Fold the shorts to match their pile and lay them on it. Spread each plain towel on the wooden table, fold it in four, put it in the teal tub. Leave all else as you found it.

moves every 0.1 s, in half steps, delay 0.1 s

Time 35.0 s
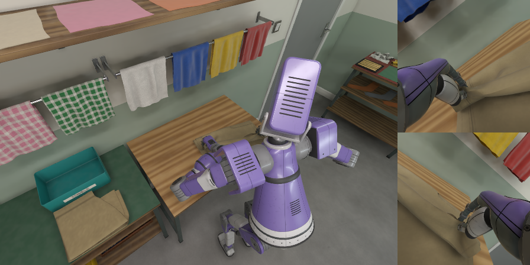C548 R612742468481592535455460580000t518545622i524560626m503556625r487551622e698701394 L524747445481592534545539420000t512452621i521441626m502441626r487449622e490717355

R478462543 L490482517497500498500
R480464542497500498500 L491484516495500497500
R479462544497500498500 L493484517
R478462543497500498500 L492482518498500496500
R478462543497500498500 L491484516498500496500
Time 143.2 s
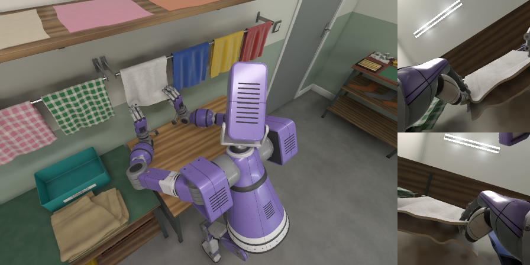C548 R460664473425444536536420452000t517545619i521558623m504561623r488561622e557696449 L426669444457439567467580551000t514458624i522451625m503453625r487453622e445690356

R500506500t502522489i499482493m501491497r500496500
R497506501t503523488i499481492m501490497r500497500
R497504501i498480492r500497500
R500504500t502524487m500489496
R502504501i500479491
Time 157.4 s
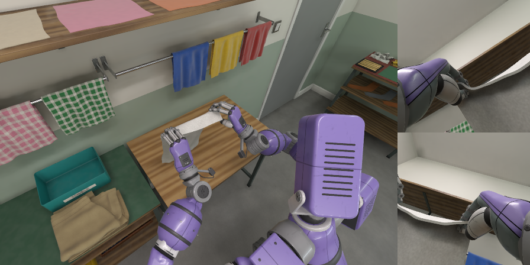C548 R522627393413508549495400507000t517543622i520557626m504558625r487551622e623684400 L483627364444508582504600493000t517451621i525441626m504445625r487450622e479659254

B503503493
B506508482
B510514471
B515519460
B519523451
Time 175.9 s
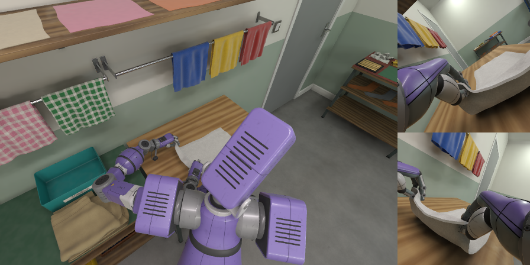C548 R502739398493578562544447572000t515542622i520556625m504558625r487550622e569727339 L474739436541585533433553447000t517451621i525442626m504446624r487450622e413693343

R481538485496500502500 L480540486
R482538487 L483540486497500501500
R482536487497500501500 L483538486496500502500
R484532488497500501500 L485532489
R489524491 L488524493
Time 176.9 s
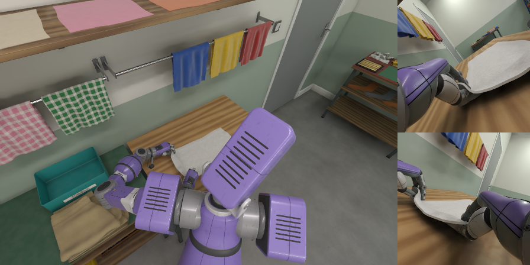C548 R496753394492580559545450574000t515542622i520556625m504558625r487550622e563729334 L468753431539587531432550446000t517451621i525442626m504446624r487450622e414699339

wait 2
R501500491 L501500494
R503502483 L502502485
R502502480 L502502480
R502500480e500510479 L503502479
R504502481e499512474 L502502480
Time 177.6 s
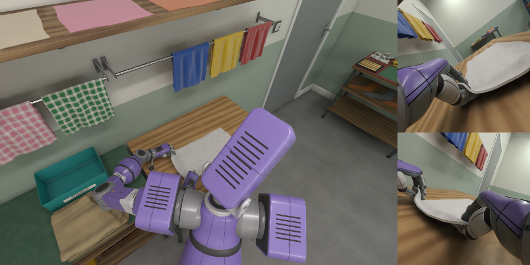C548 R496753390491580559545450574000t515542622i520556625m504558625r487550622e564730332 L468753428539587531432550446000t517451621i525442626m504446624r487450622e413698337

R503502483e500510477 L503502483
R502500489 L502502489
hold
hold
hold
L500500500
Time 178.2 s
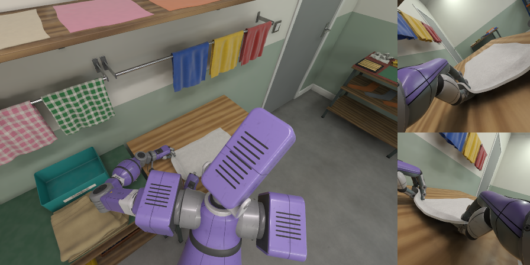C548 R497753387492580559545450574000t515542622i520556625m504558625r487550622e564732328 L468753425539587531432550446000t517451621i525442626m504446624r487450622e412697334

Ri499477489 Lt503474485i494524489
R498500499t503524489i500482493m500490496r500502500 Lt502482491i495519492m500507497r500498500
R498498499t501507497i500494497m500496498r500506500 L498498499t499499499i496509496m500501499r500495500
R497498498t499493501i498504499m500501499r500511500 L497498498t498514503i496499499m500494501r500489500
R497496498t498493502i498503500m500500499r500507500 L497498498t499513504i497502499m500496501r500494500
Rt498488502i499507500m500506500r500508500 L497496498t499520504i497497499m500491501r500492500
R498498499t499493501i500504500m500504501r500503500 L498496496t500509501i499498500m500496500r500497500
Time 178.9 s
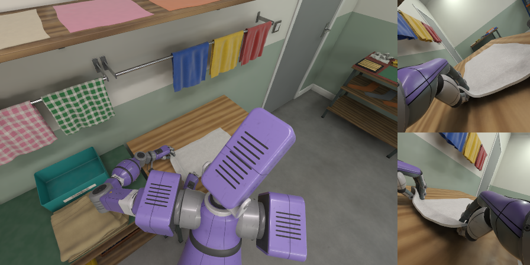C548 R496753387492580559545450574006t516537624i521558625m504558625r487559622e563732328 L468753425539587531432550446004t515461623i521441625m504442625r487441622e411697334

R497498498t500493500i500507500m500507501r500506500 L499496497t500508500i500493500m500493500r500493500e496492500
R497498498i500504500m500504500 L498496499t500503500e496492502
R498498499 L498498499t500502500e498496499
hold
Rr500501500
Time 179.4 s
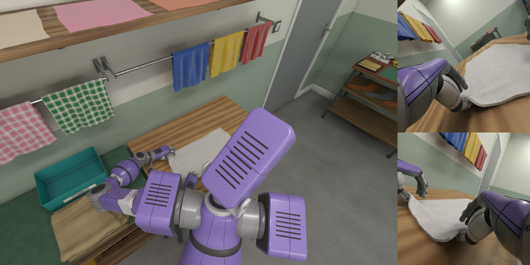C548 R496752387492580559545450574024t515527624i521566625m504566625r487566622e563732328 L467752424539587531432550446024t515473625i521434625m504433625r487434622e410695333

hold
Ri500501500m500501500r500501500 Li500499500r500499500
R496498495495500501500 L495498497498500503500
R490496490491498504500t500498500i500502500m500502500r500502500 L489496491494500506500t500502500i500498500m500498500r500498500
R483494486485494505500 L482494487491500511500
R477492480482492508500t500497500i500502500m500502500r500502500 L477494484488500516500t500502500i500498500r500498500
R475490479479492509500i500502500r500502500 L475490483485500519500t500502500i500498500m500498500r500498500
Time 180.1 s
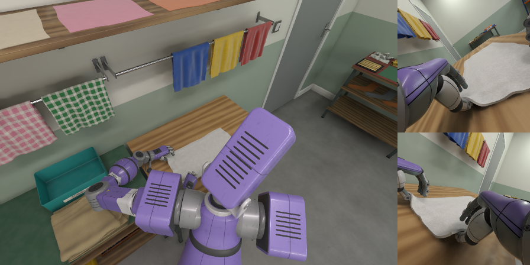C548 R493751384488584553544456578027t515526624i521568625m504568625r487569622e562732327 L465752422535590527430544444027t515474625i521432625m504432626r487432622e408690334

R481488482477492508500t500498500i500502500m500502500r500502500 L478488483485500519500t500502500i500498500
R489484491477490503500i500502500m500502500r500502500e497496510 L485486489486500517500t500502500i500498500m500498500r500498500
R496480500479486500500t500498500i500502500m500502500r500502500e505490531 L492480493488500514500t500502500i500498500m500498500
R501470505481484496500m500502500e510482547 L497470498491500511500t500502500i500498500r500498500
R504460509485484494500t500497500i500502500m500502500r500502500e510476554 L498462499492500509500t500502500i500498500m500498500
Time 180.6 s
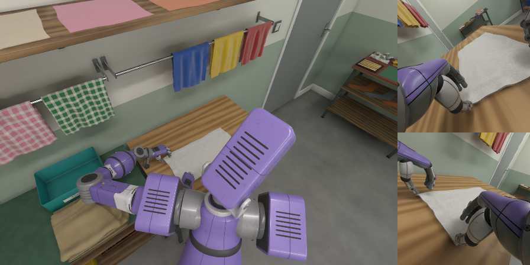C548 R489748380480592534538476589033t514523624i521571625m504571625r487572622e560731329 L460748418519597515424525439033t515477625i521429625m504429626r487429622e404677336

R505452512486482492500e507470560 L498454499492500509500t500502500r500498500
R506450513484482491500i500502500m500502500r500502500e506466561 L498450499492500509500t500502500i500498500m500498500
R507452511485484494500e505462559 L500452500492500509500r500498500
R506456510487486495500t501499500e505464551 L500458500493500508500t501502500
R502466508490488494500e502470540 L500468500494500506500m500499500
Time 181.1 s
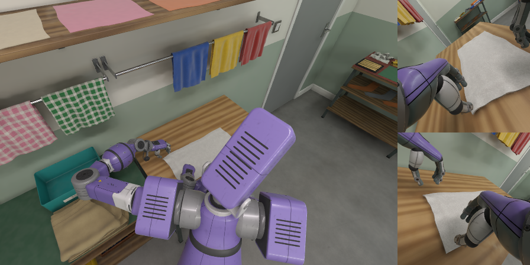C548 R490736382482597517522487597038t514520624i521574625m504574625r487574622e563723344 L459736418510599508423513438038t514479624i521426625m504426626r487426622e403671337

R501476505493490496500e502476529 L500476500
R501488503e503488515 L500488500499500502500
hold
L500500500
hold
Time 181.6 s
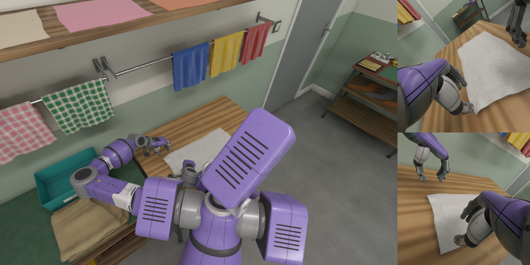C548 R491730383484598511515491599039t515520624i521574625m504574625r487575622e563718351 L458731418507600506423509437040t515481624i521426625m504426626r487425622e403669337

hold
B501498502
B503495507
B504491512
B506487516
B507484520
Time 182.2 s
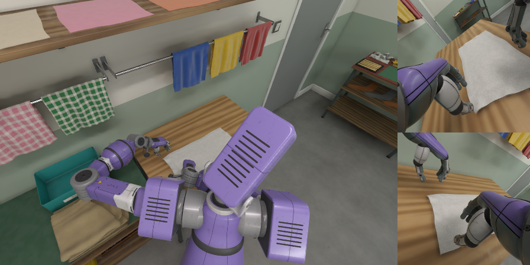C548 R491730383484598511512491599039t515520624i521574625m504574625r487575622e564718352 L458731417507600506424509435040t515481624i521426625m504426626r487425622e404669335

B509481524
B510478529
B512476533
B513473536
B515471539
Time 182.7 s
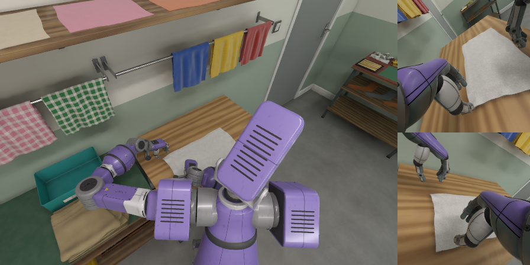C548 R494730383483598509501491600039t515520624i521574625m504574625r487575622e569718360 L457731413506600507431509428040t515481624i521426625m504426626r487425622e412669327

B516468542
B516467544
B517466545
B518463548
B518463548
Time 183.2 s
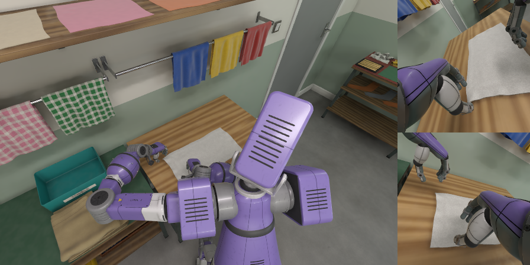C548 R498730384481598506485491598039t515520624i521574625m504574625r487575622e576718373 L457731408505600508445509417040t515481624i521426625m504426626r487425622e426669315

B519463550
B519463550
B519463550
B518464548
B518464548
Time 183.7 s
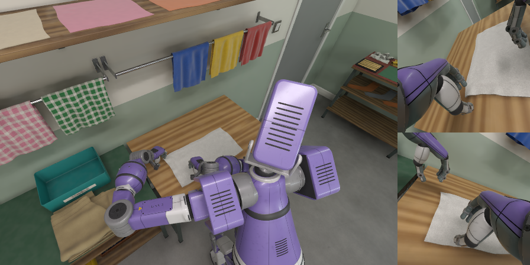C548 R502730386481598502466491594039t515520624i521574625m504574625r487575622e581718390 L458731401503600509461509408040t515481624i521426625m504426626r487425622e445669305

B518465547
B517466545
B515468542
B514471539
B514473536
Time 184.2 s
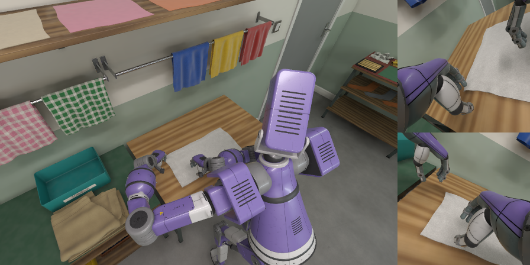C548 R506730388480598499451491587039t515520624i521574625m504574625r487575622e583718406 L459731396502600509477509403040t515481624i521426625m504426626r487425622e463669298

B512475532
B510478528
B509481525
B507485520
B505489516
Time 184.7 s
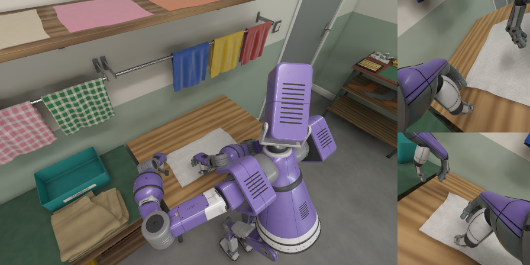C548 R508730390481598497441491581039t515520624i521574625m504574625r487575622e582718417 L461731392501600509488509401040t515481624i521426625m504426626r487425622e477669296

B504491512
B503495507
hold
hold
hold
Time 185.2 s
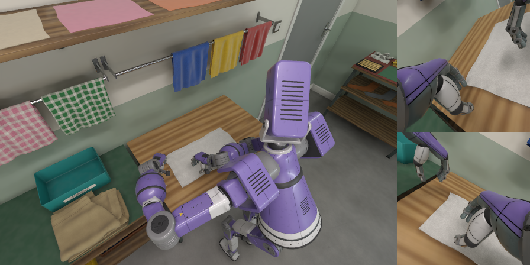C548 R508730391481598496439491579039t515520624i521574625m504574625r487575622e582718421 L461731391501600509491509401040t515481624i521426625m504426626r487425622e481669296

hold
hold
hold
hold
R509500508501496498500e506492522 L509500512500504500500
R522500517501490498500e513486545 L522500526500506500500
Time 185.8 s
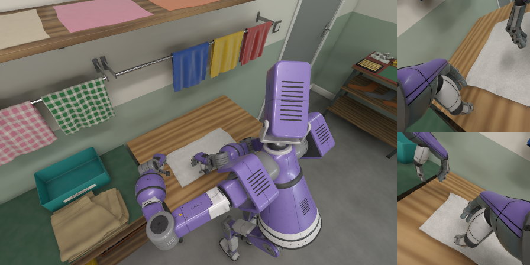C548 R508730391481598496439491579039t515520624i521574625m504574625r487575622e582718420 L461731391501600509491509401040t515481624i521426625m504426626r487425622e480669296

R536502530504484498500e531490557 L535502543500510500500
R545504538504478498500e548496558 L544502556499514502500
R553502544505474496500e564494565 L553502568497518501500
R559502550504472493500e573490565 L556502574497518501500
R560502551504472493500e581486563 L555502576500518500500
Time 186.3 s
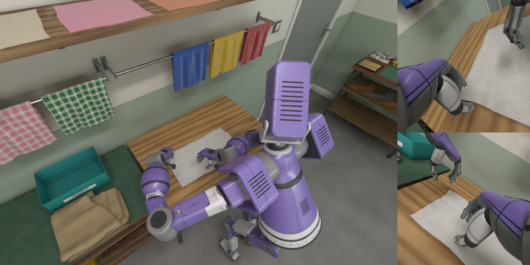C548 R518731399484599497427490567039t515520624i521574625m504574625r487575622e592716435 L471731404501600508480508402040t515481624i521426625m504426626r487425622e478679305

R560502551505472496500e587480562 L558502575500518500500
R560502551505472496500e591474558 L558500575499518502500
R560504548505474496500e598478543 L558502575499518502500
R558504547505474496500e600472535 L557502573498520499500
R558504547506472494500 L560502572500520500500
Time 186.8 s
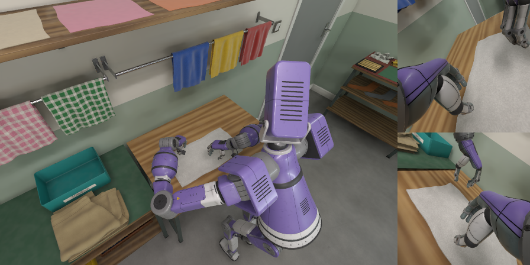C548 R535732413489599498411491545039t515520624i521574625m504574625r487575622e616710451 L487732425502600506464507407040t515481624i521426625m504426626r487425622e477691327

R555502545506472494500 L562504568499518502500
R551504543503472495500 L565504568499518502500
R547506539503470495500 L562502564500518500500
R545506538503470495500 L565506563500518500500
R542510536502468497500 L564508560499518502500
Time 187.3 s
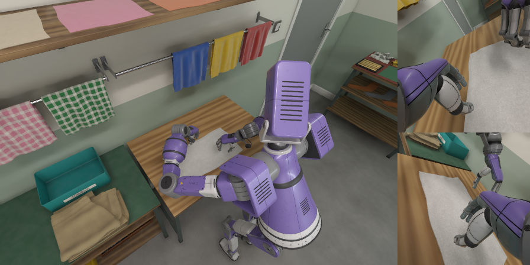C548 R550733425494600500402494518039t515520624i521574625m504574625r487575622e642698458 L504733443503600505447505415040t515481624i521426625m504426626r487425622e481696350

R539514532501464498500 L567512560499518502500
R538518531499464497500 L568516558499518502500
R534522529499466497500 L567522555499518502500e540498571
R532524528499466497500 L567524555499518502500e543496569
R532526528502464497500 L566524557499518502500
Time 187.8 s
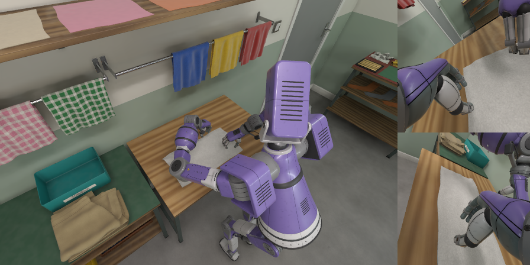C548 R561737434497600500401497486039t515520624i521574625m504574625r487575622e658685458 L522737460502600502433503426040t515481624i521426625m504426626r487425622e491697370

R532526528501464498500 L567528555499518502500
R532528525499464497500 L566526554501516503500
R528526523501468498500 L561524549501516503500
R526522522501470498500 L556522546499514502500
R522516517501476498500 L543516537499510502500e552478546
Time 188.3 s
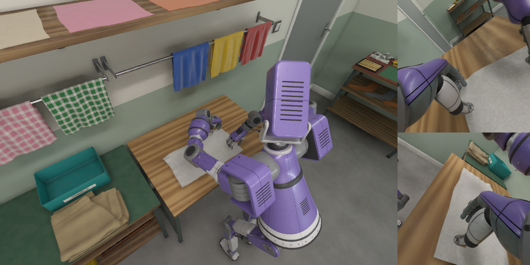C548 R569744441499600500411499455039t515520624i521574625m504574625r487575622e663681457 L541744474501600500421501438040t515481624i521426625m504426626r487425622e508696389

R514510512501484498500 L530510524501508503500e530476531
R506506506501492498500 L514504512
hold
hold
hold
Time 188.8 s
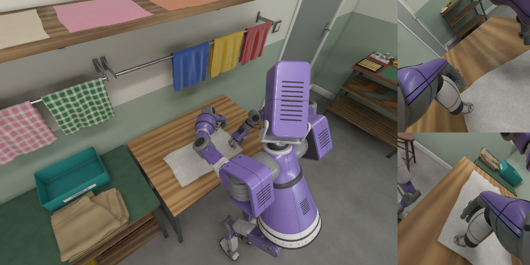C548 R573747444500600500417500444039t515520624i521574625m504574625r487575622e663681457 L548747480500600500418500443040t515481624i521426625m504426626r487425622e516692397

R502514501 L503516502
R502528501 L507530504e514496508
R502534501 L507536504e515492511
R504532500 L504532505e516496509
R503520499 L502520504e510500506
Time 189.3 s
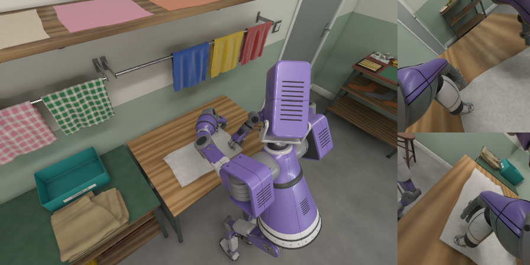C548 R573751444500600500417500444039t515520624i521574625m504574625r487575622e662683457 L548752481500600500418500443040t515481624i521426625m504426626r487425622e519691398

hold
R500500500 L500500500
hold
hold
hold
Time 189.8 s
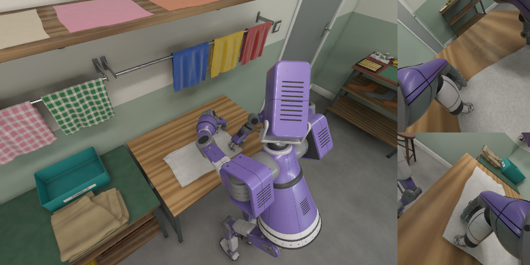C548 R574754444500600500417500444039t515520624i521574625m504574625r487575622e662684456 L549754481500600500418500443040t515481624i521426625m504426626r487425622e520691399

R500502500
R500504500 L500504500
R500504500 L500506500
R500504500 L500506500
R500506500 L500506500
R500506500 L500506500
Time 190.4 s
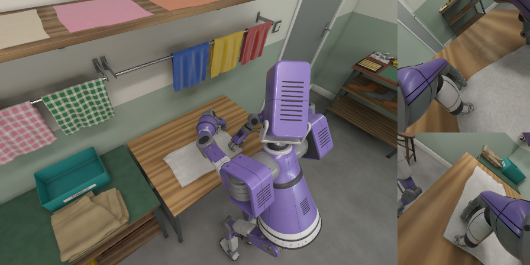C548 R574755444500600500417500444039t515520624i521574625m504574625r487575622e662684456 L549755481500600500418500443040t515481624i521426625m504426626r487425622e520691399

R498504499t500504500i500498500m500499500r500495500 L498506499t500495500i500502500m500502500r500505500
R497504498t501514498i500493499m500496499r500494500 L497506498t501487498i500506499m500504499r500506500
R497506498t502525493i500487497m500493498 L495506497t502475493i500513497m501507498
R497504498t503535486i499480494m500489497r500496500 L493506496t503465487i499520495m501511497r500504500
R497502498t503528487i499482494m500489497r500496500 L493506496t503471487i499518494m500511497r500504500
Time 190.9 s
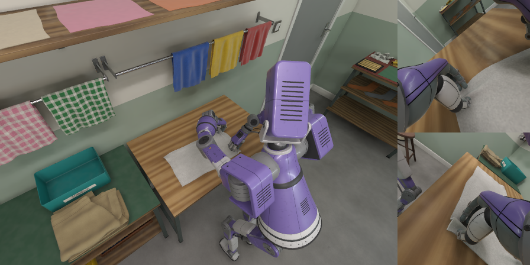C548 R573756443500600500417500444012t516539620i521564623m504568623r487569622e661685456 L548756481500600500418500443014t517463621i521436623m504431624r487431622e520692399

R495502497t502514494i500489497m500493499r500495500 L496504495t501485494i500512497m500509499r500505500
R495504497t502513495i500488497m501495500r500496500 L496504495t501489496r500505500
R495504497t501510496r500496500 L495506497t501493498i500510497r500505500
R496504495t501513495i500487496m500495499r500496500 L493506496t500493498i500511497m500505499r500505500
R496504495t501509497i500489497m500497500r500496500 L491506495t500498500i500509498m500504500r500504500
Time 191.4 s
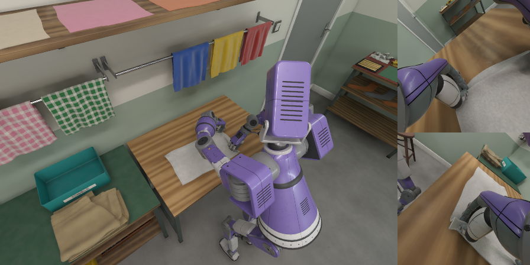C548 R572756443500600500417500444000t517545619i521561624m505560623r487562622e660685457 L548756480500600501418500443000t517453618i521439624m504439623r487439622e519692398

R495504497t502515494i499486496m500495499 L491508495t500492498i499512497m500505499r500503500
R495504497r500498500 L491508495t500493498m500505499r500503500
R495504497t502522489i499482493m500493497r500498500 L491508495t501485493i499516494m500508497
R495506497m500493497r500498500 L491508495i500517494r500502499
R495504497t503523488i500480492m500492497r500498500 L491508495t502480489i500520492m501509496
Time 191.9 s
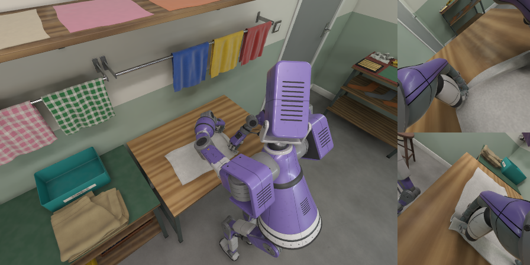C548 R571756442500600500417500444000t516545620i520560625m504558623r487558622e659686457 L546756480500600501418500443000t517453620i521440625m504441624r487443622e518693397

R495504497t503524487i500479492 L492508493t502478487i499521491m501509496r500502500
R493506496i500479491m501491497r500499500 L492508493t502478487i497521491m501508497
R496504495t503525487i499478491r500498500 L491508495m500507498r500502500
R498504496t502526486m501491496 Lt503482490i498522491
Rt502526486m500491496 L494506499t504481489r500502500
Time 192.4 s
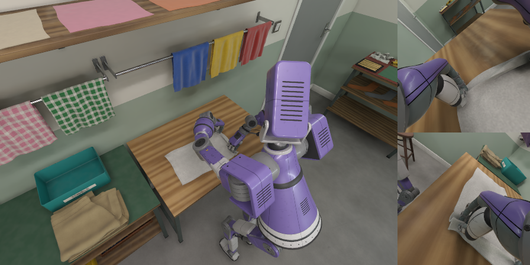C548 R569756441499600500417500444000t518545621i523560625m505557624r487555622e658687457 L545756478500600500418500443000t516448618i518441625m504447623r487446622e516693396

R499506497i497477490m500490496r500499500 Lt503480489i500523490m501505498
Rt502527485r500499500 L497508498m500503499r500502500
Rr500499500 Lr500502500
R500500500i499476490r500499500 L500500500t501516508i500496502m500496503r500503500
L499500502t501513508i500499502m501500503r500505500
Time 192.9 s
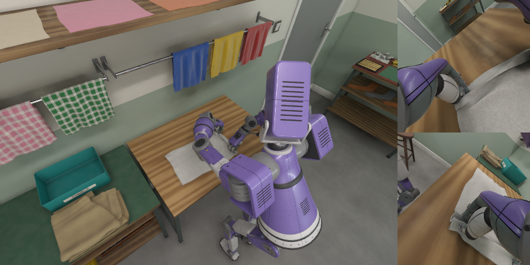C548 R569756441500600500417500444000t517546621i520560626m504556624r487553622e658687457 L545756478500600500418500443000t514442616i521448623m503450622r487449622e516693396

R499502502m500491496r500499500 L499502502t501513508
Rt504528484i500475489 Lt501511507i499503501m500502502
Rm501491496 Lt501509505i499505500m500503501
Rr500499500 Li499507498
Rm501490495 Lt502501500i498510496m501503498
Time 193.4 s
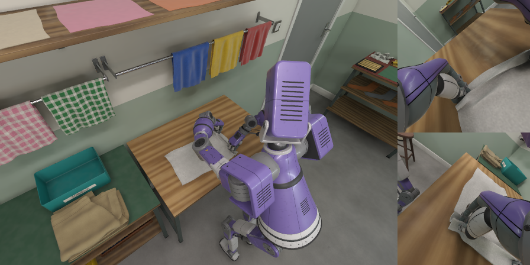C548 R569755441500600500417500444000t518545621i522560626m504556624r487552622e658687457 L544756478500600500418500443000t514445621i523446627m503452626r487453622e515693396

Lt503486493i497517493m501507496
L500500500t505475484i496525488m502511493
L501494498t505475484i495524488
L500486500i495521489e487488499
L500482500m502508495e486482501
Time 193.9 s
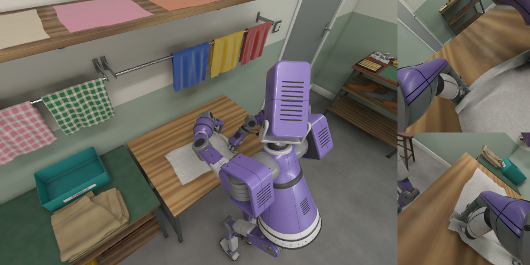C548 R569755441500600500417500444000t518545621i522560626m504555624r487552622e658687457 L545755478500600500418500443000t513442619i522451625m503455623r487453622e515693396

L500482500
L500484500
L500486500
L500486500
L498490499501500498500t505485491i497515492m500500501r500497500
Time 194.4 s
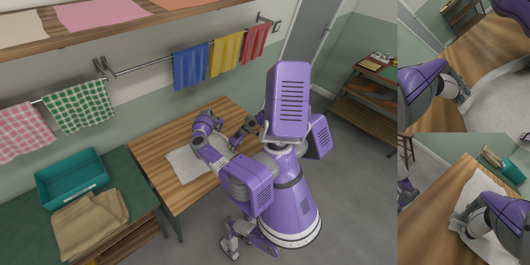C548 R569755441500600500417500444000t518545621i522560626m504555624r487552622e658687457 L544750478500600500418500443000t514442619i522452625m505459620r487453622e512690396

L497490498503500495500t503499499i498507497m500496503
L494492494503500495500t501518504i500494500m499487504r500490501
L492494493503500495500t501517505i500494501m499487505r500496500
L491494492503500495500t501521506i499492501m499484506r500493500
L490494494503502495500t501526507i499487502m499480507r501492499
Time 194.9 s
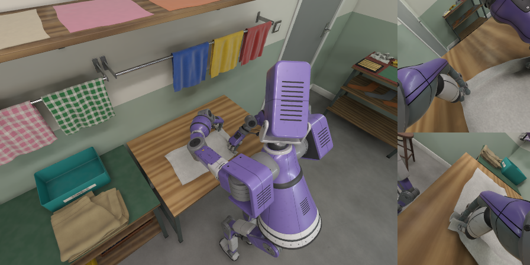C548 R569755441500600500417500444000t518545621i522560626m504555624r487552622e658687457 L543748477504600503418504443000t514443618i522450624m505459619r487446622e509690394

L493496496t500531505i501483502m498474506r501489499
L497498498501500498500t500532506i502481503m498468507r500487500
L500500500t499540507i503478505m497470509r500485501
Lt499538508i503476506m497472510r500488501
Lt497538508i502479505m498475510
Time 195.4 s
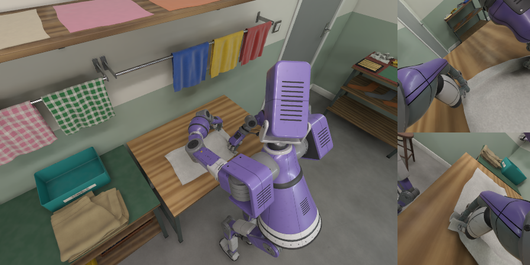C548 R569755441500600500417500444000t518545621i522560626m504555624r487552622e658687457 L542747477506600504418507444009t515462620i524436626m503440621r488427622e507691392

Lt499513501i499491501m499489502
Li498496499m500493501
Li498499499
Lt501500501i498500499m501499500
Lt501499501m501500500
Lt501500501i499499499m501500500
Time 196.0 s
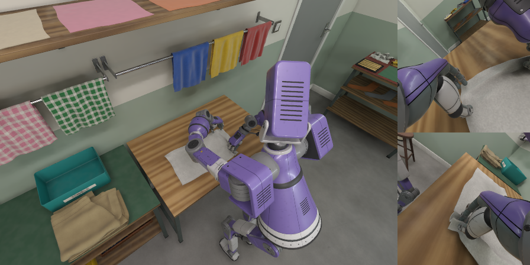C548 R569755441500600500417500444000t518545621i522560626m504555624r487552622e658687457 L542747477506600504418507444047t514485623i522423627m503422625r488422622e507691392

L505506503t501500501m501500500
L512514507t501501501m501499500r500499500
L516518509497500501500
L516518512i499499500m500498500r500498500
L516518512499500502500t500501500m500499500
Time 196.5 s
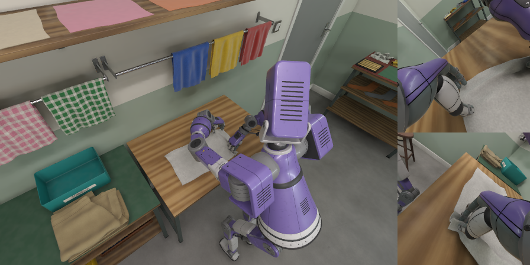C548 R569755441500600500417500444000t518545621i522560626m504555624r487552622e658687457 L545750478505600503418506444048t515485625i521422626m504422625r488422622e510691394

L516518509e520496514
L510512506
hold
hold
hold
L500502500
